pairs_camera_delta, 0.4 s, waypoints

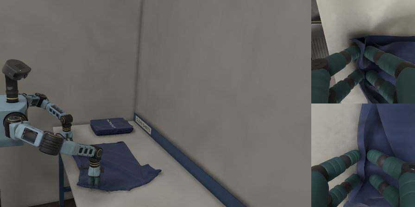R -359 483 1608, -8 96 27, -2 -27 96, 6, tips 18 -10 131, 19 12 131, -19 16 131, -19 -11 131. L -666 327 2057, -8 96 27, 93 -3 38, 2, tips 19 8 131, 19 -10 132, -19 -7 132, -19 12 131. Base. Camera 1750, 9 -96 -27

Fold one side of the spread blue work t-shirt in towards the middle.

R: position x=+0 y=+0 z=+0 rotation rx=-0.1 ry=+0.0 rz=+0.1 grip=-5 thumb thumb_x=+0 thumb_y=+7 thumb_z=+0 index index_x=+0 index_y=-6 index_z=+0 middle middle_x=+0 middle_y=+0 middle_z=+0 ring ring_x=+0 ring_y=-1 ring_z=+0 | L: position x=+0 y=+0 z=+0 rotation rx=+0.0 ry=+0.0 rz=+0.1 grip=-2 thumb thumb_x=+0 thumb_y=-2 thumb_z=+0 index index_x=+0 index_y=+7 index_z=-1 middle middle_x=+0 middle_y=+7 middle_z=+0 ring ring_x=+0 ring_y=-9 ring_z=+0 | base forward=+0 left=+0 turn_left=+0.0
